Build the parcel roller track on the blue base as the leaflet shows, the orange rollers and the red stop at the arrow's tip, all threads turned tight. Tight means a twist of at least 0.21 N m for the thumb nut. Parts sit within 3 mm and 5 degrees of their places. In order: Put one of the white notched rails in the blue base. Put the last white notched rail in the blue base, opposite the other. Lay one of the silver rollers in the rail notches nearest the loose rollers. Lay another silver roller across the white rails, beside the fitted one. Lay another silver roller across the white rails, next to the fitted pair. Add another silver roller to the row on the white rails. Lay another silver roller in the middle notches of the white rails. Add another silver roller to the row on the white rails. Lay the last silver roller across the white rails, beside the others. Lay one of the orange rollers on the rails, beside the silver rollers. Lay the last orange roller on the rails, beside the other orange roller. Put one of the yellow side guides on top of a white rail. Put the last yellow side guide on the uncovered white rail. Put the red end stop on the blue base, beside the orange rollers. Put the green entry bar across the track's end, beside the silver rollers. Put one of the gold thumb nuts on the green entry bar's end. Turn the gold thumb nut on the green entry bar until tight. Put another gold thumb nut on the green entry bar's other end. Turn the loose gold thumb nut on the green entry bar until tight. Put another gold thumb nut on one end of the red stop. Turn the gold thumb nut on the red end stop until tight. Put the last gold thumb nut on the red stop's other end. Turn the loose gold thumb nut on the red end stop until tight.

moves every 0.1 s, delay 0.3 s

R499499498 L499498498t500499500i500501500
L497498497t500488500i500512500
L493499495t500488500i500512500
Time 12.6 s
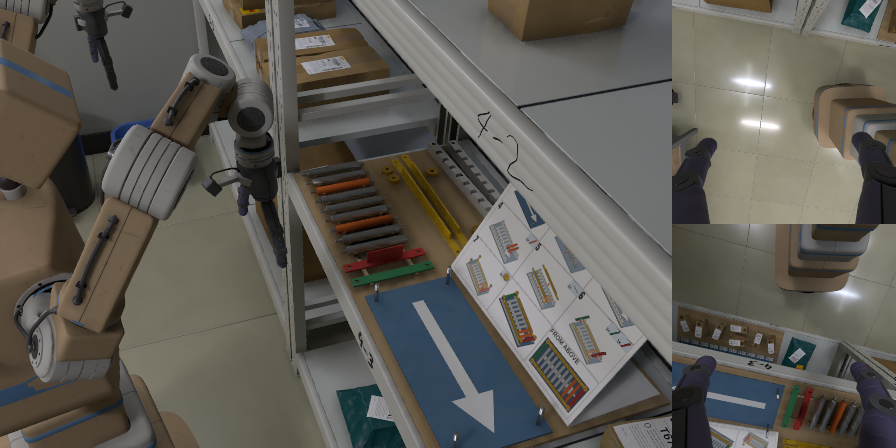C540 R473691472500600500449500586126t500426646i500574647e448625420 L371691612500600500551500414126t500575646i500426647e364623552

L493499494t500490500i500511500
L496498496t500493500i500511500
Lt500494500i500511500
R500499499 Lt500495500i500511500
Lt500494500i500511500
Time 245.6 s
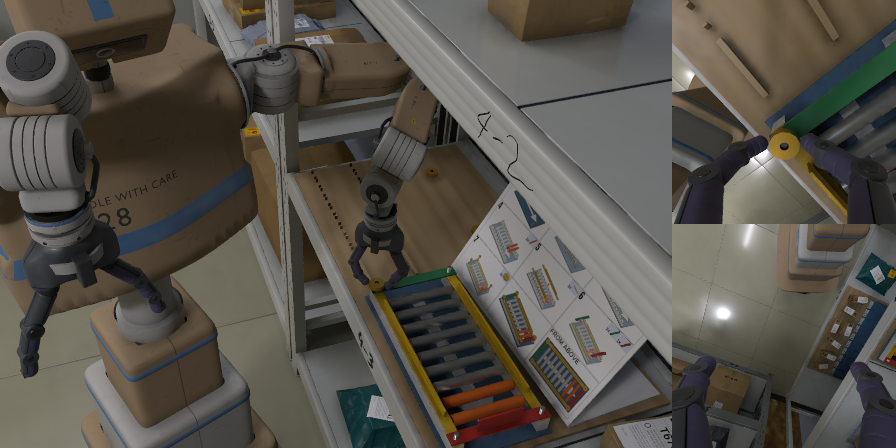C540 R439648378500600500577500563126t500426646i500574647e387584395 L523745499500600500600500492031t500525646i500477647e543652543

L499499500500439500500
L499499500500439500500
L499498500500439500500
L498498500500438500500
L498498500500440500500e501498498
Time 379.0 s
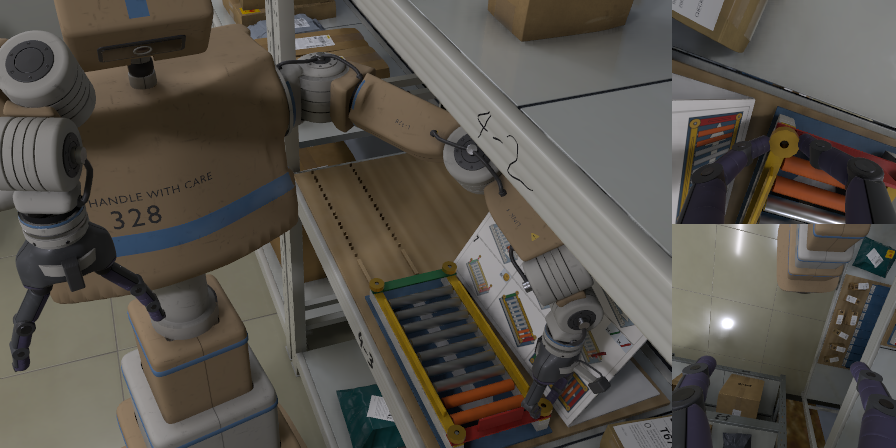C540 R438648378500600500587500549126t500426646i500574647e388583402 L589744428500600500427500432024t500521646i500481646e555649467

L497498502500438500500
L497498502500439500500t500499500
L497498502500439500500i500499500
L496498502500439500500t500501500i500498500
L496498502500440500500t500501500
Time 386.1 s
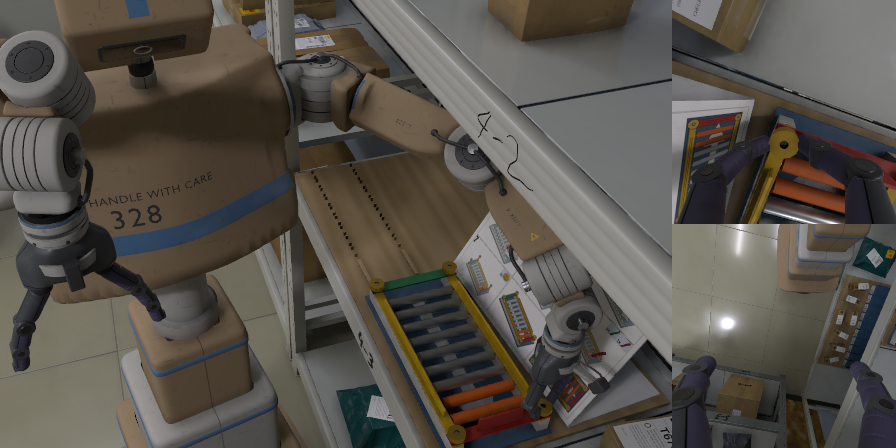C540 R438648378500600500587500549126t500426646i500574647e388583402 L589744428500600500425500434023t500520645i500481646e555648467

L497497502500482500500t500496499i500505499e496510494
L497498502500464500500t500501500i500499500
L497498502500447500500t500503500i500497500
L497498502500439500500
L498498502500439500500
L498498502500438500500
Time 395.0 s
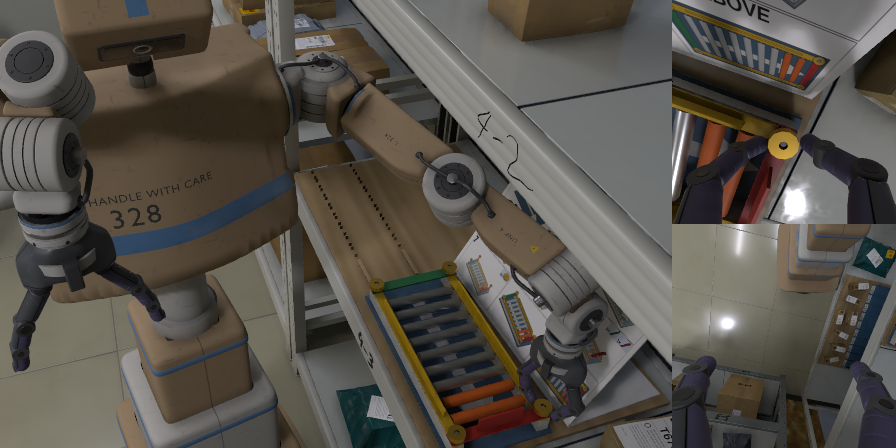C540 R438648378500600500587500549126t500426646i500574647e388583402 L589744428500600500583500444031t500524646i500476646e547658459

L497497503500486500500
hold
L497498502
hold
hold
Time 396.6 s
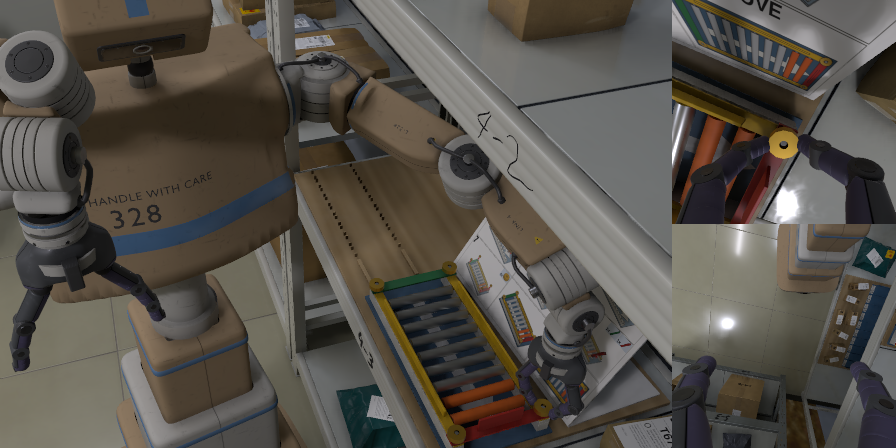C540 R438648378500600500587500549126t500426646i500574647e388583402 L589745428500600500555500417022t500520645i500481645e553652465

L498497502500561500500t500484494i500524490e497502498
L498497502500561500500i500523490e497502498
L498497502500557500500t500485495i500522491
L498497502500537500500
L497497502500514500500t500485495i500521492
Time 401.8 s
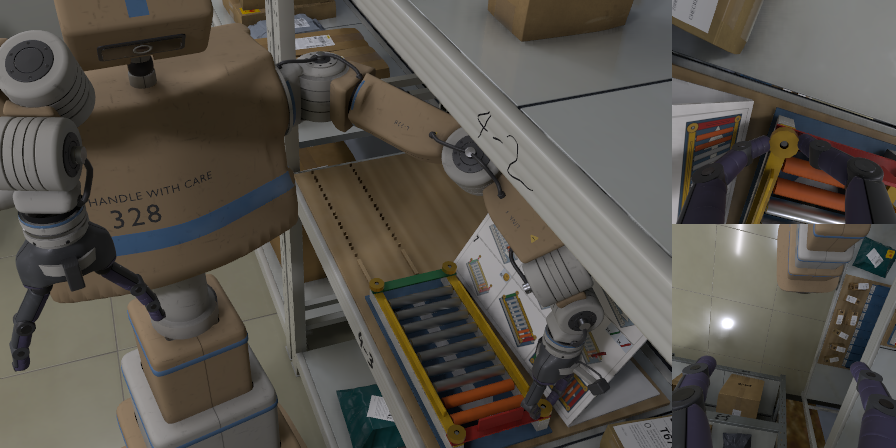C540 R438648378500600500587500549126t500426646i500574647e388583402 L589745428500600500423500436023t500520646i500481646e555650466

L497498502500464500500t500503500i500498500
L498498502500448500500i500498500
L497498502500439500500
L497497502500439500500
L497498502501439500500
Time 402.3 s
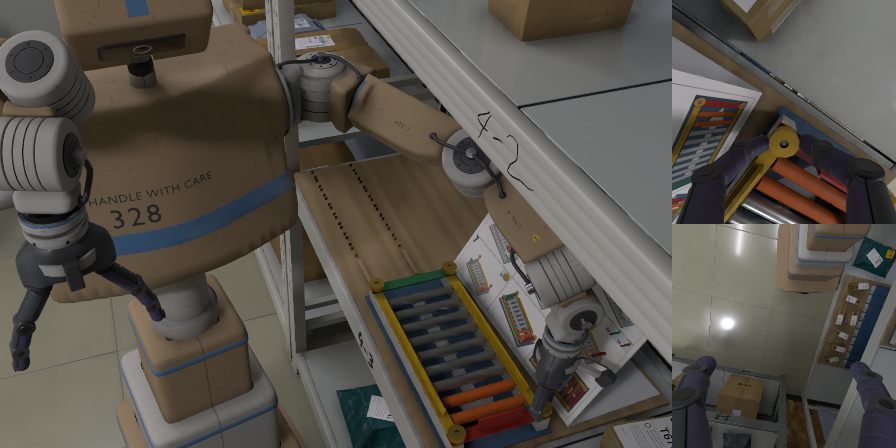C540 R438648378500600500587500549126t500426646i500574647e388583402 L589745428500600500465499406028t500523646i500479646e554652466

L497498502501439500500i500499500
L496497502500439499500
L496497502500440499500t500501500
L497498503500439500500
L498497503500443500500
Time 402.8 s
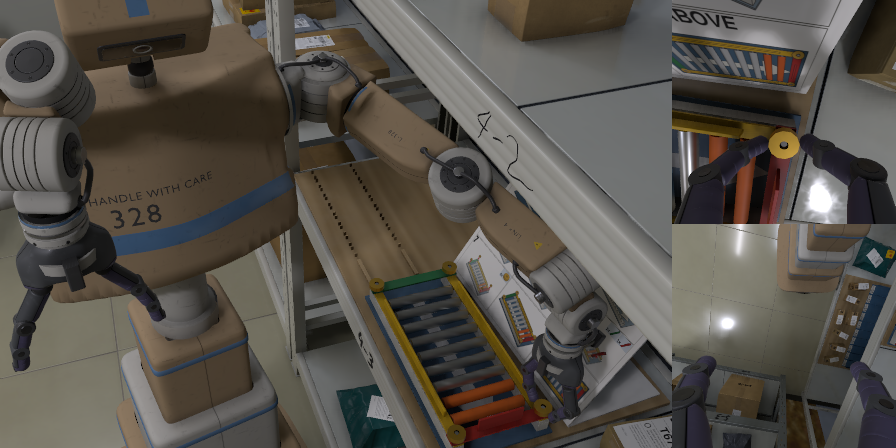C540 R438648378500600500587500549126t500426646i500574647e388583402 L589744428500600500569500427030t500523646i500477646e548658460

L497498503500462500500i500499500
hold
hold
L497497502
L497497502500501500500t500496500i500505500
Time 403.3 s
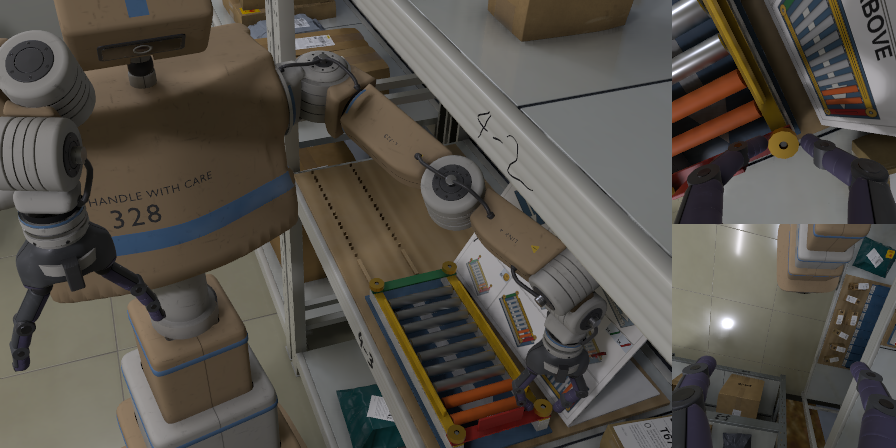C540 R438648378500600500587500549126t500426646i500574647e388583402 L589745428500600500600500497031t500524646i500476647e546659459

L497497502500506500500
L497498502500514500500t500498500i500504499
L497498502500533500500t500491497i500514495
L497498502500551500500t500485494i500523490e511491509
L498498502500560499500t500484494i500523491
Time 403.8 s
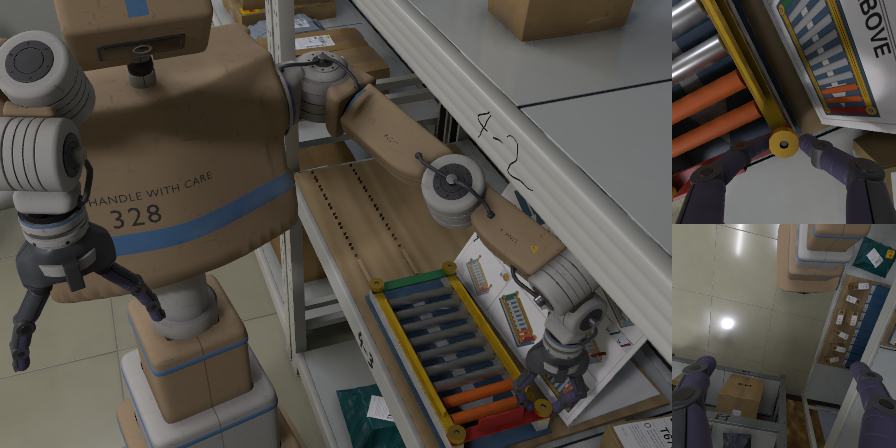C540 R438648378500600500587500549126t500426646i500574647e388583402 L589744428500600500599500486027t500522646i500479647e547658460

L498497502499562499500t500484494i500523491
L497497502499562500500
L497497502500562500500t500485495e503494501
L498497502500561500500t500486495i500521492
L498497502500562500500i500520492e498501498
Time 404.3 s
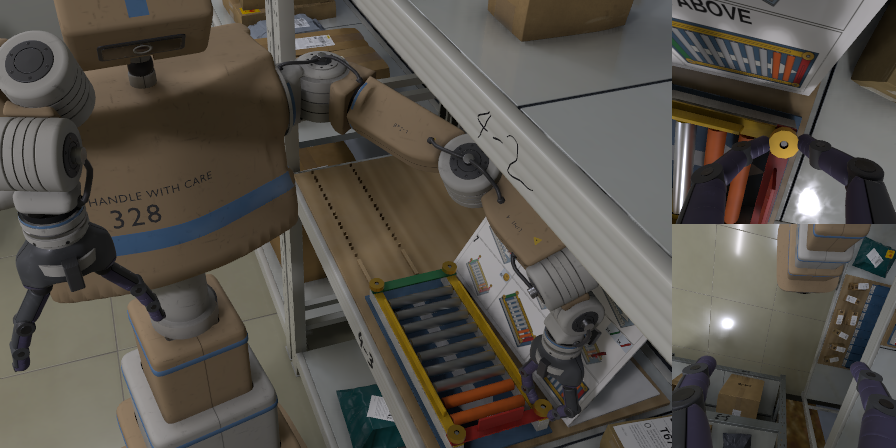C540 R438648378500600500587500549126t500426646i500574647e388583402 L589745428501600500549500413023t500520645i500481646e553653465

L497497502500561500500t500487495i500519493e497504497
L497498501500557500500i500517493
L497498502500537500500t500488496i500517494
L497497502500515500500t500489496i500516494
hold
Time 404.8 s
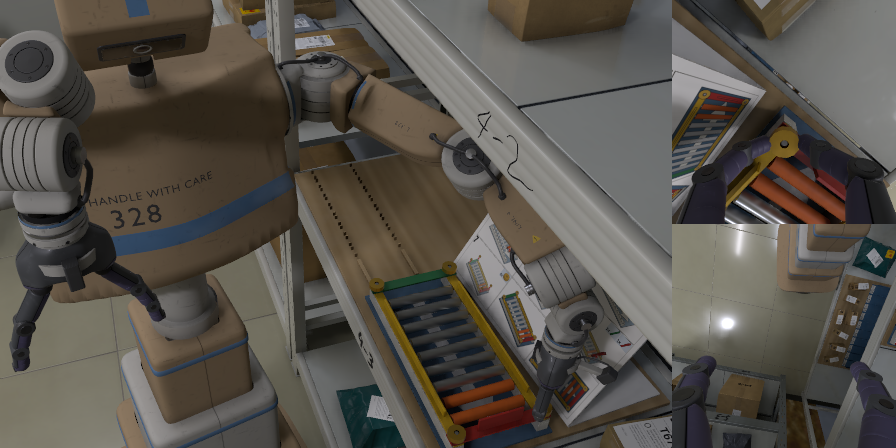C540 R438648378500600500587500549126t500426646i500574647e388583402 L589745428500600500437500422023t500520645i500481646e554650466

hold
L498497502500494500500t500492497i500512496
L498497502500485500500t500497499i500504499
L497498502500466500500t500501500i500499500
L497498501500449499500t500502500i500497500
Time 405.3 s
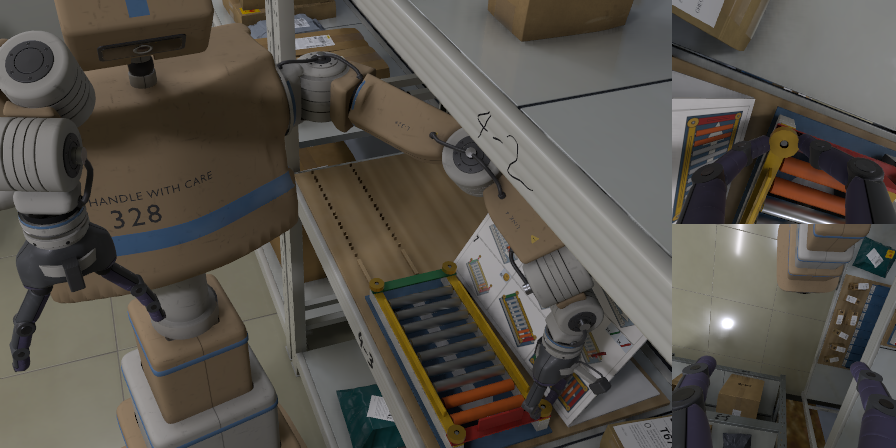C540 R438648378500600500587500549126t500426646i500574647e388583402 L589745428500600500429500430024t500521646i500481646e554650466

L498498501500441499500
L498498502500438500500e486516487
L497498502500439500500
L496498502500438500500
L496498502500440500500i500499500
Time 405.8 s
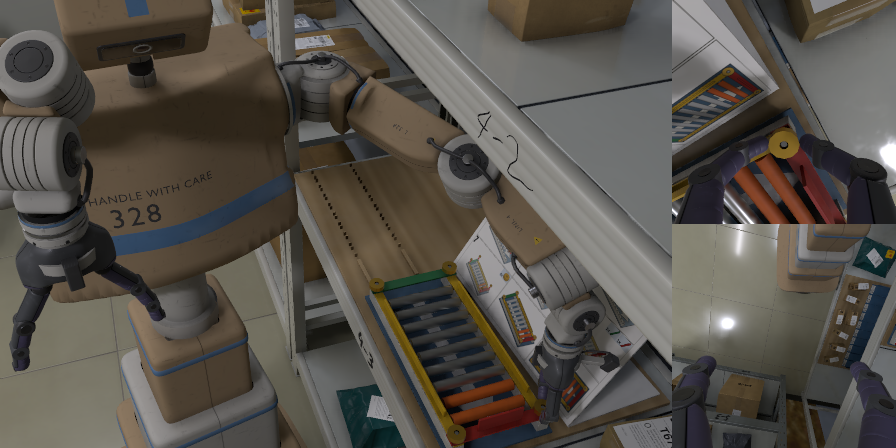C540 R438648378500600500587500549126t500426646i500574647e388583402 L590744428500600500508500400029t500523646i500477646e551655463

L496498503500438500500
L496498503500440500500e499501499
L497497502500442500500t500501500e503497502
L498497502500463500500
hold
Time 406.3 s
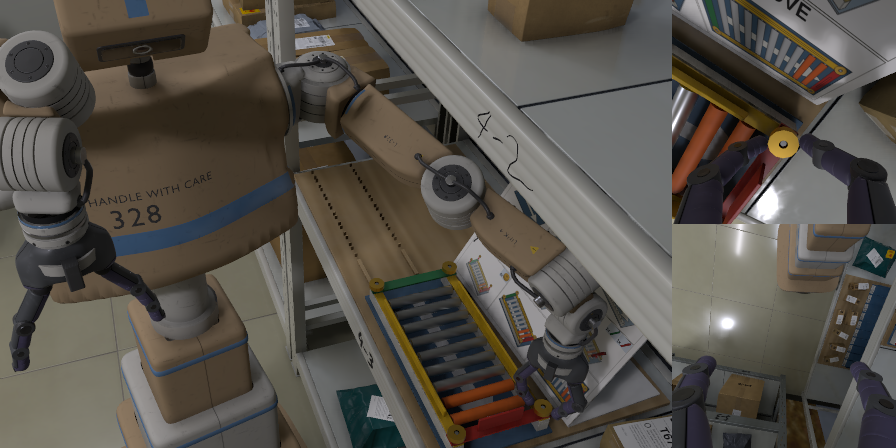C540 R438648378500600500587500549126t500426646i500574647e388583402 L589745428500600500593500464030t500523646i500477646e547659459

hold
hold
hold
L496497502500508499500t500496500i500504500
L496497502500519499500t500495499i500509498
L497498503500537500500t500497500i500504500e511492509
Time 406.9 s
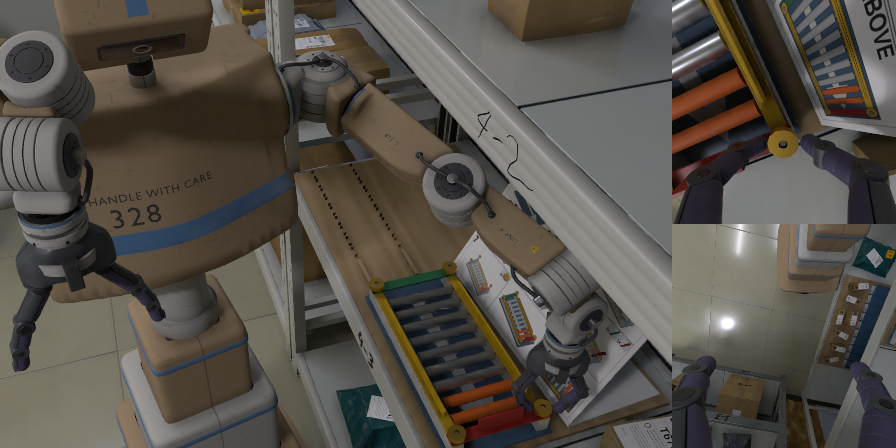C540 R438648378500600500587500549126t500426646i500574647e388583402 L590745428500600500600500496031t500524646i500477646e547658460

L497498503500553500500t500492498i500512496
L498498503500561500500t500484494i500525490
L497498502500562500500t500480491i500530485
L497497502500560500500t500484493i500525489
L497497502500562500500t500484494i500523490e501495502
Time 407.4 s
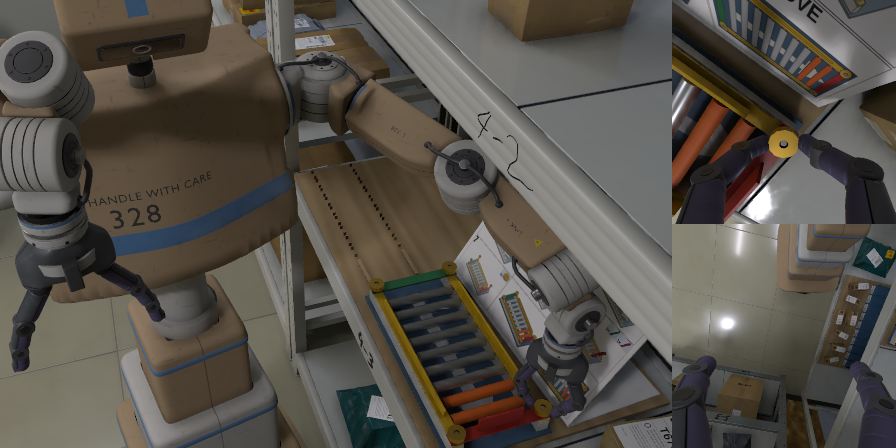C540 R438648378500600500587500549126t500426646i500574647e388583402 L589745428500600500571500430023t500520645i500481646e552654464

L498497502500562500500t500485495i500521492e498500500
L497497502499561500500t500486495i500520492e499504499
L497497502499561500500t500487495i500518493
L498498502500558500500t500488496i500517494
L497498502500537500500t500489496i500516494
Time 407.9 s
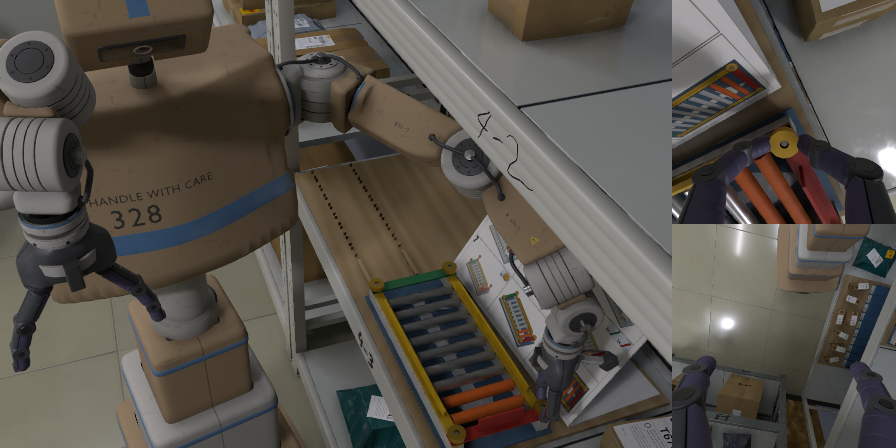C540 R438648378500600500587500549126t500426646i500574647e388583402 L589745428500600500470500405022t500520645i500481646e554651466

L497497502t500490497i500515495
L498498502500502500500i500514495
Lt500491497i500513496
Lt500491497i500512496
L497498502500498500500t500495498i500507498
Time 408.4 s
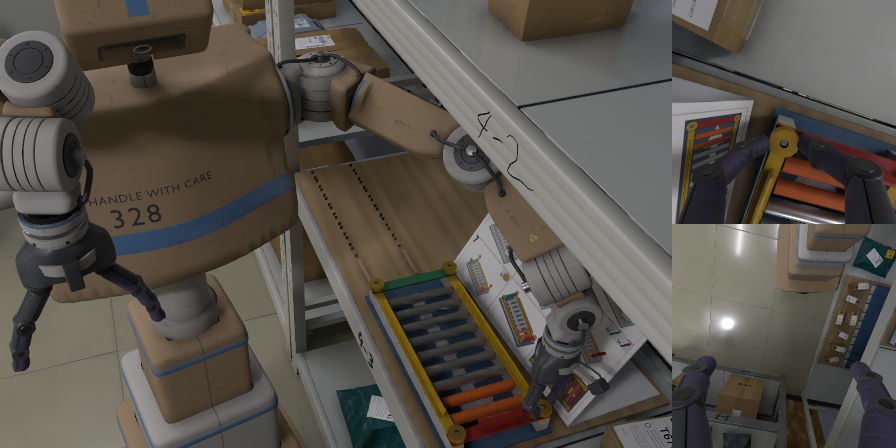C540 R438648378500600500587500549126t500426646i500574647e388583402 L589745428500600500424500435023t500520646i500481646e555649467

L497498502500492500500t500498499i500503499
L497498502500481500500t500501500i500499500
L498498502500463499500t500503500i500497500
L498497501500447499500e492515492
L498498501500440500500
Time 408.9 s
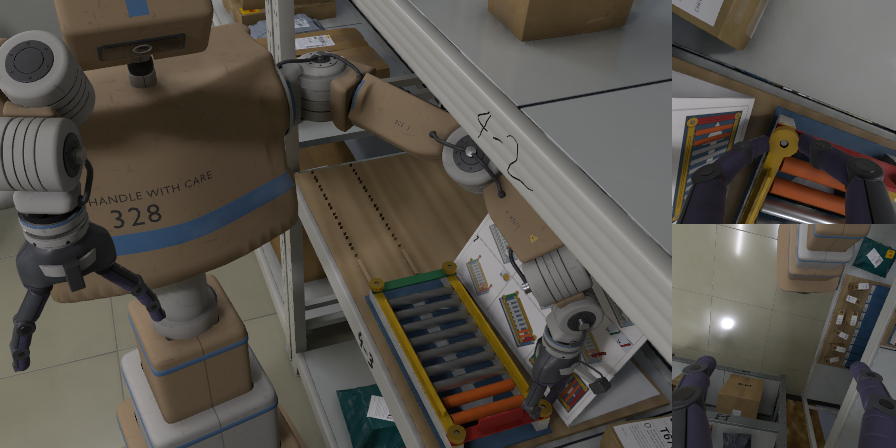C540 R438648378500600500587500549126t500426646i500574647e388583402 L589745428500600500433500426025t500521646i500479646e555649467

L497499502500440500500
L497498502500440500500
L496497502500439500500i500499500
L496498502500438500500
L497497502500438500500t500501500
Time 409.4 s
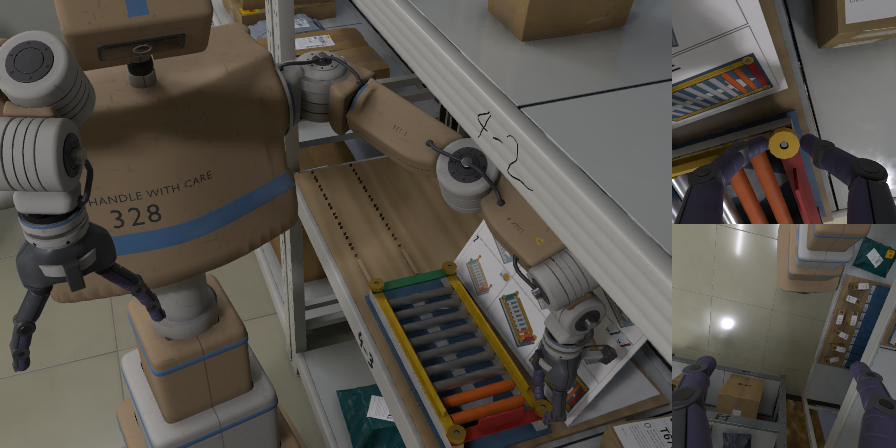C540 R438648378500600500587500549126t500426646i500574647e388583402 L590745428500600500529500404030t500524646i500477646e551656463

L497498503501439500500
L497498502501443500500e500500499
L497498502500463500500
L497497503500485499500
hold
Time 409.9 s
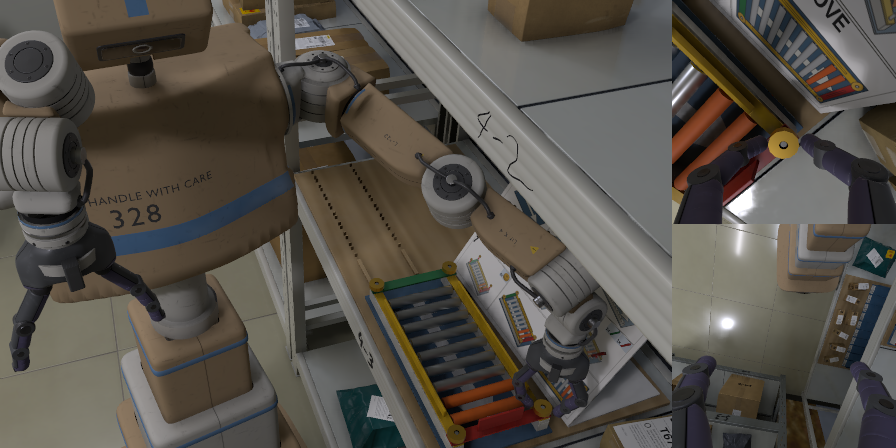C540 R438648378500600500587500549126t500426646i500574647e388583402 L589745428500600501599500483031t500524646i500477646e547659459

hold
L496498502500501500500t500496500i500505500
L497498502500503500500
L497498502500506500500t500496500
L497497502499513500500i500499500
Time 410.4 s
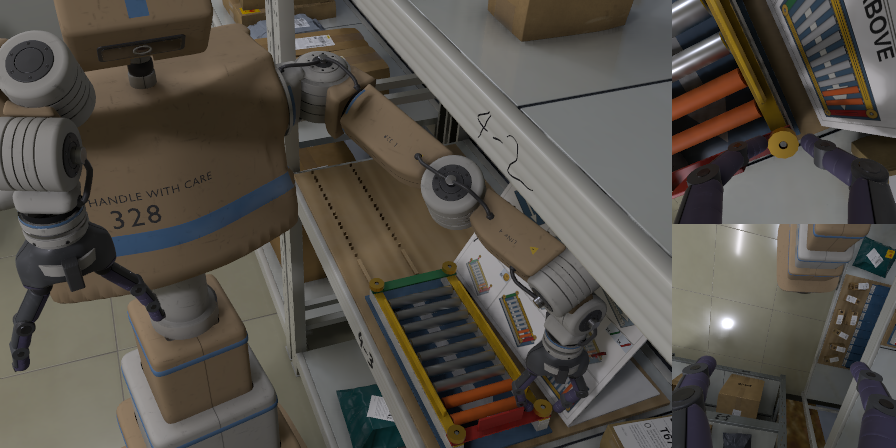C540 R438648378500600500587500549126t500426646i500574647e388583402 L589745428500600501600500496030t500524646i500477646e547659459

L497497502499521500500t500491497i500514495
L497498503500526500500t500482492i500529487
L497498503500528500500t500475488i500538479
L497497503500527500500
L497497503500526500500t500475488i500537480
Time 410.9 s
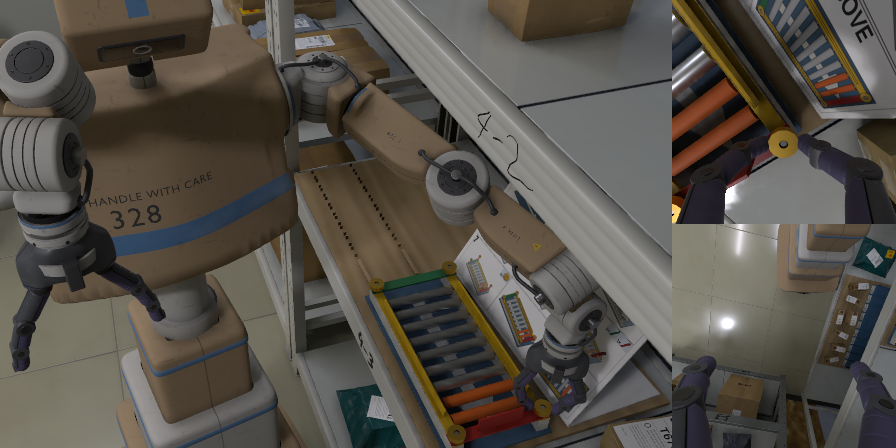C540 R438648378500600500587500549126t500426646i500574647e388583402 L589745428500600500595500468022t500520645i500481646e549657461

L497497502500527500500
L497497502500526499500
L497497502499527499500
L497497503499526500500
L497497502500527500500
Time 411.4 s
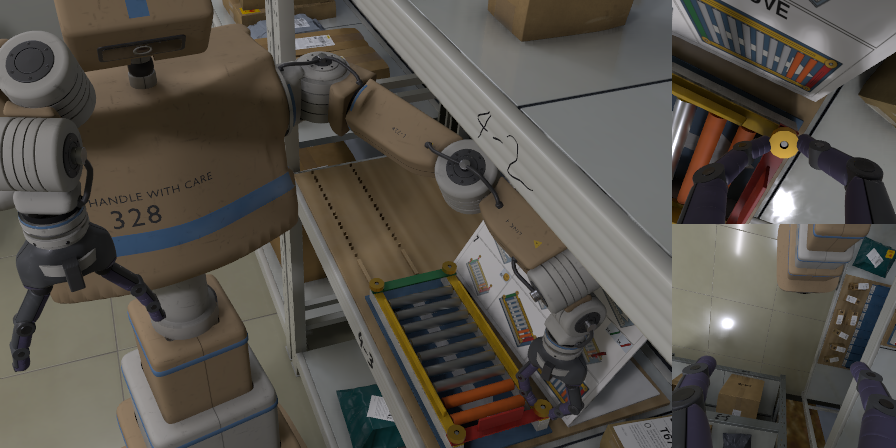C540 R438648378500600500587500549126t500426646i500574647e388583402 L589745428500600501572501430021t500519645i500482646e552655463

L498497502500526500500
L497497502500527500500
L497497502500526500500e497501497
L498497502500526500500
L497497502500526500500e497503497
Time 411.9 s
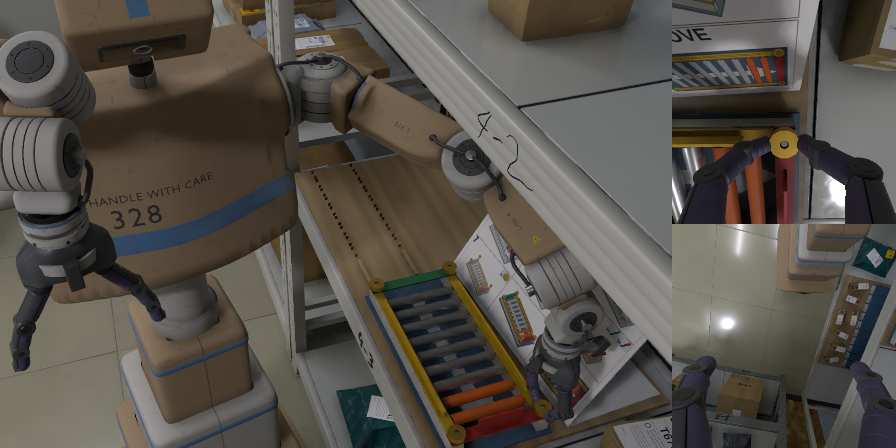C540 R438648378500600500587500549126t500426646i500574647e388583402 L589745428500600500526500404021t500520645i500482646e554651466

L497497502500527500500
L497497502500526500500e497503497
L497497502500527500500
L497497502500526500500e497502497
L497497502500526500500
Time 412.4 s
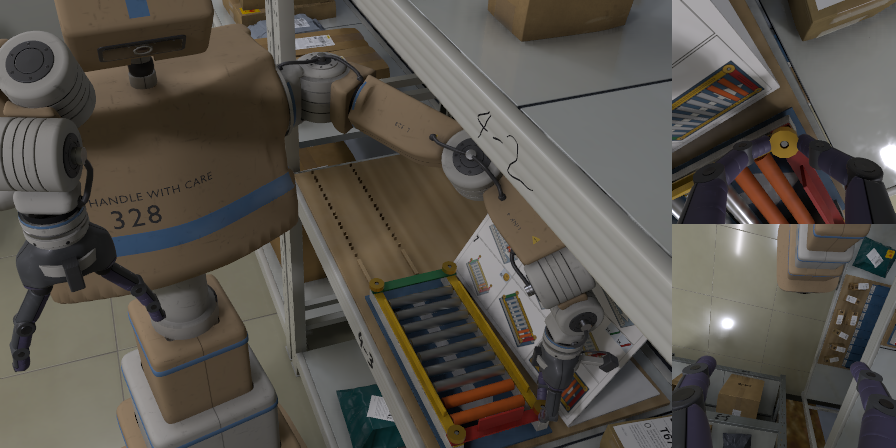C540 R438648378500600500587500549126t500426646i500574647e388583402 L589745428500600500478500402021t500519645i500482646e554651466

L497497502500526500500e497501498
L497497502500527500500e497501498
L497497502500525500500
L497497502500515500500
hold
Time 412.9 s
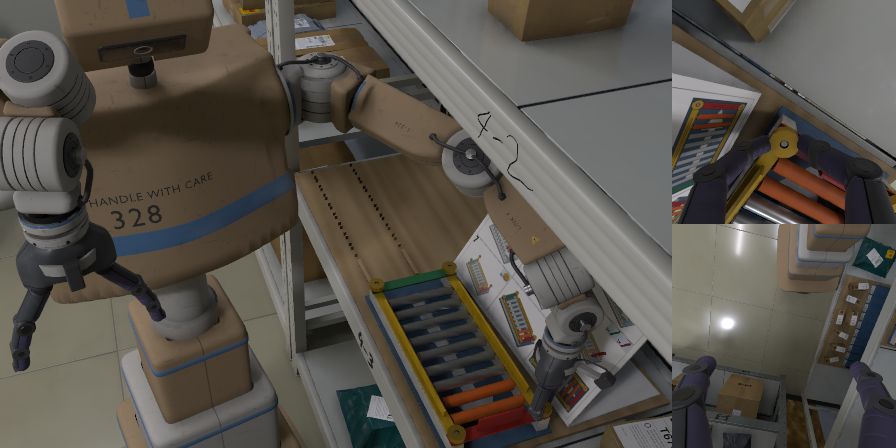C540 R438648378500600500587500549126t500426646i500574647e388583402 L589745428500600500435500424021t500519645i500482646e554650466

L497497502500501500500
hold
hold
L497497502500492500500t500481492i500528487
L497497502500482500500t500493498i500510497
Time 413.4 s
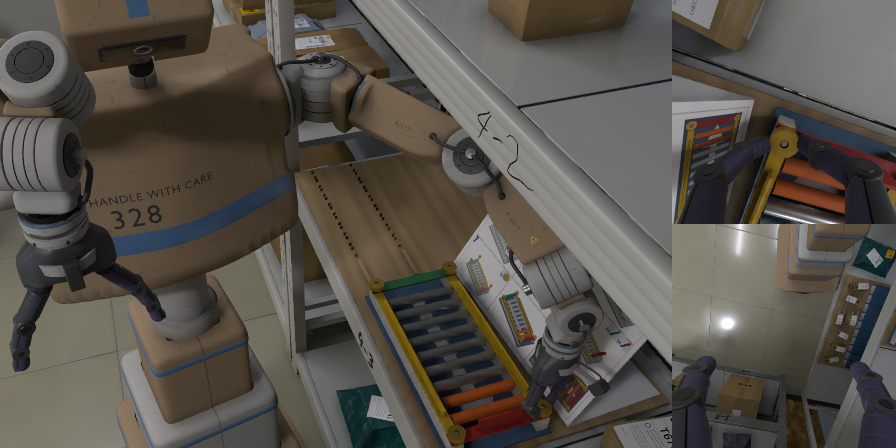C540 R438648378500600500587500549126t500426646i500574647e388583402 L589745428500600500425500434021t500519645i500482646e555650466

L497496502500463499500t500501500i500499500
L497497502500447499500t500503500i500497500e492513493
L498497502499440500500
L497498502500439500500
L497498502500440500500
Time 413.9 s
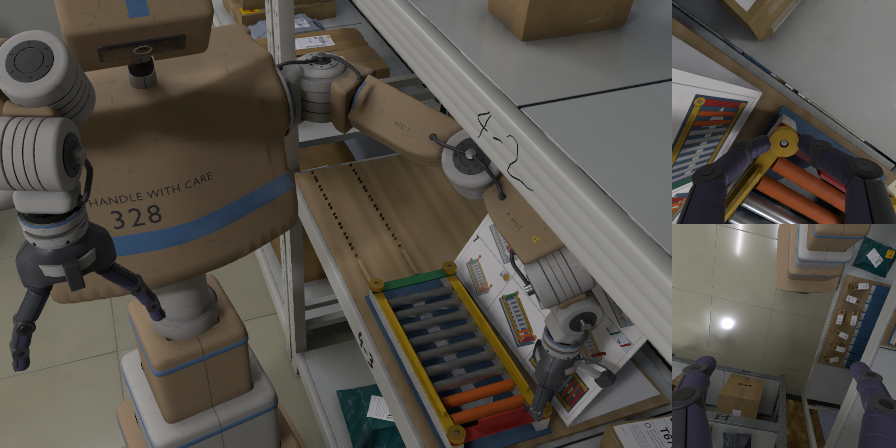C540 R438648378500600500587500549126t500426646i500574647e388583402 L589744428501600500465500406026t500522646i500479646e554652466

L496498502500439500500i500499500e481514483
L496498503500439500500e487509489
L496497502500439500500
L497497502500440500500
L498498502500442500500e502499501
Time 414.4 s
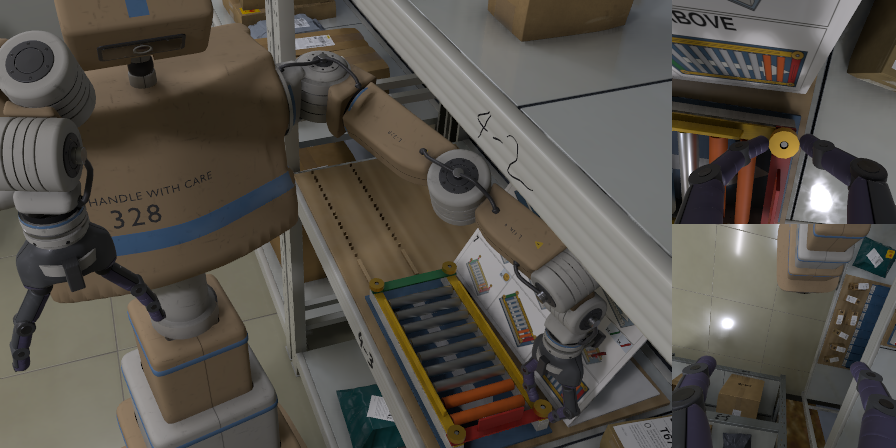C540 R438648378500600500587500549126t500426646i500574647e388583402 L589745428500600500569500428029t500523645i500478646e547658460

L497498502501462500500t500501500i500499500
hold
hold
hold
hold
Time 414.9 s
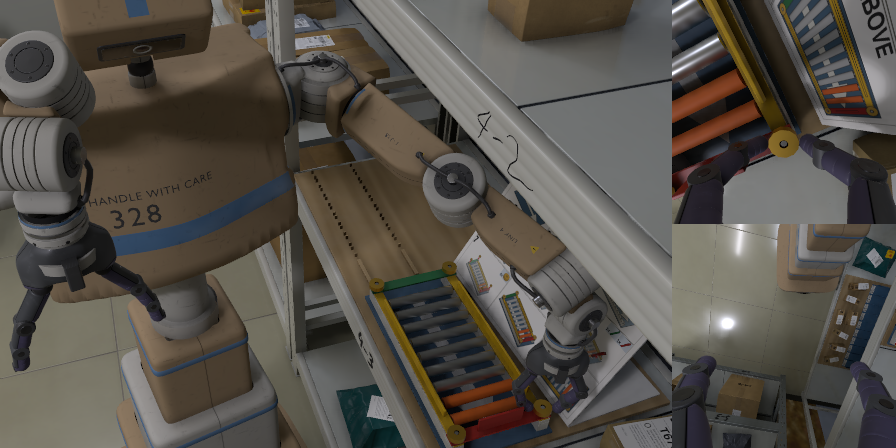C540 R438648378500600500587500549126t500426646i500574647e388583402 L589745428500600501600500496030t500524645i500477646e547658459

hold
Lt500496500i500505500
L497497503499503499500
L497497503499509499500
L497498503500518500500t500496499i500507498e506496505
L497498502500525500500t500486495i500522491
L497498503500527500500t500477490i500535482
L497497502500527500500t500475488i500536480
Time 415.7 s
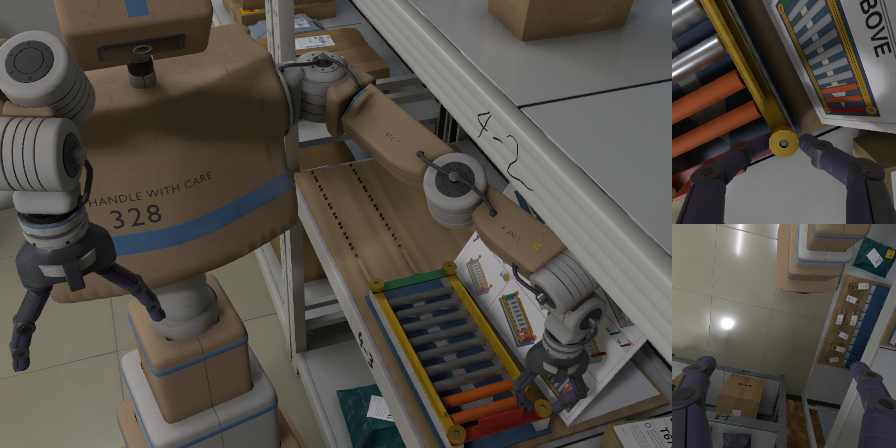C540 R438648378500600500587500549126t500426646i500574647e388583402 L589744428500600500599500487027t500522646i500478647e548658460

L497497502500527500500t500475488i500537480
L497497502500527500500i500536481
L497497502500527500500
L497497502500527500500
L497497502499527499500
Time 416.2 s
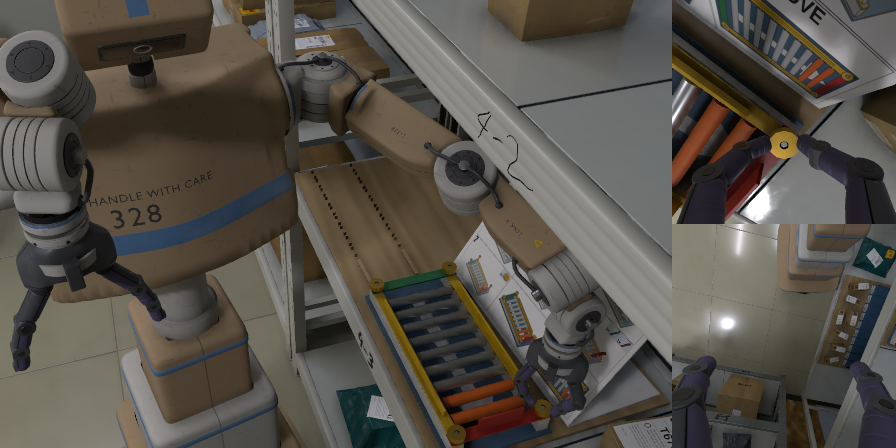C540 R438648378500600500587500549126t500426646i500574647e388583402 L589745428500600500581500442022t500520645i500482646e552654464

L497497502499526500500
L497497502500526500500
L497497502500527500500
L497497502500527500500e498501498
L498498502500523500500
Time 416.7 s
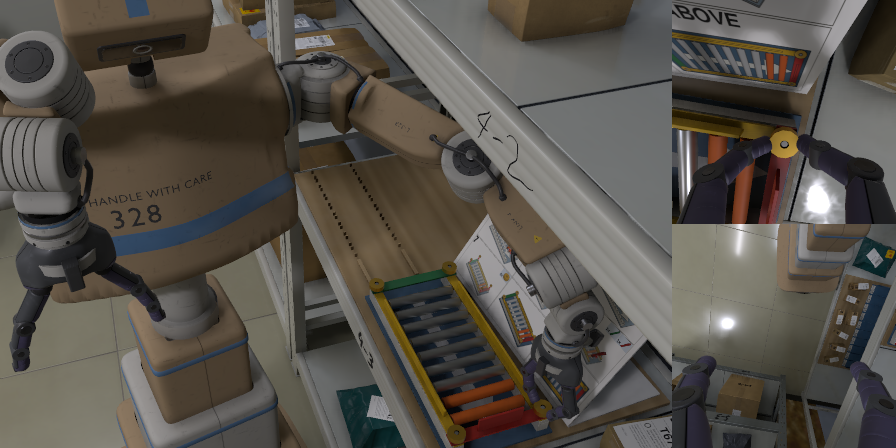C540 R438648378500600500587500549126t500426646i500574647e388583402 L589745428500600500545500411021t500520645i500482646e554651466

L498498502500516499500
L498497502500512499500
L498498502500510500500e496504496
L497498502500509500500
L497498502500509500500
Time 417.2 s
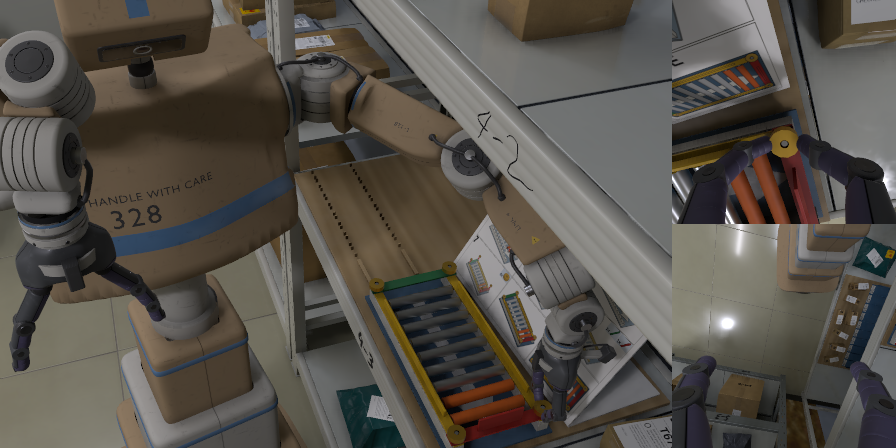C540 R438648378500600500587500549126t500426646i500574647e388583402 L589745428500600500507500400021t500520645i500482646e555650466

L497498502500510500500
L497498502500510500500
L498498502500510500500e496504497
L498498501500497500500
hold
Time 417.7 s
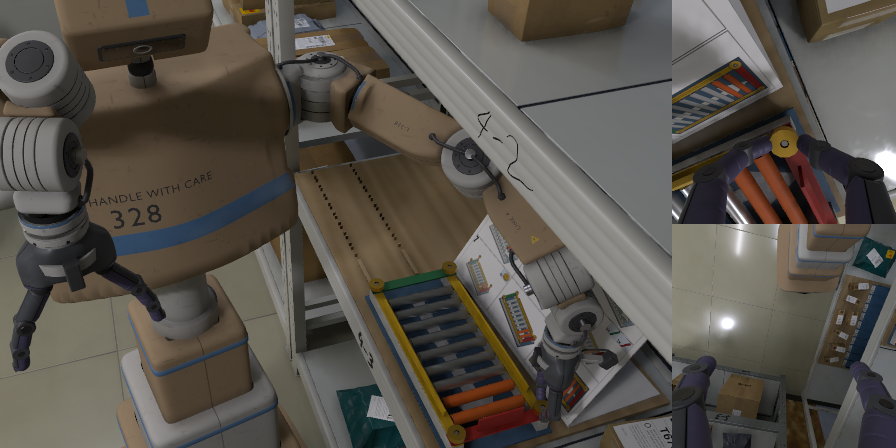C540 R438648378500600500587500549126t500426646i500574647e388583402 L589745428500600500491500400021t500520645i500482646e554650466

hold
hold
hold
Lt500487495i500519493
Lt500501500i500501500
Lt500502500i500498500
